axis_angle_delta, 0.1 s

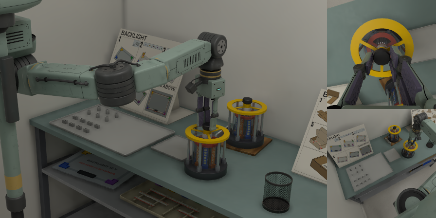R 647 -384 167, 0 -1 -100, 24 97 -1, 32. Camera -604 -1301 827, 70 61 -37, 67 -75 2

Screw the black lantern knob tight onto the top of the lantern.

position: 0.0 0.1 0.0; rotation: 0.00 0.00 -1.00 2.0; gripper: 2.3
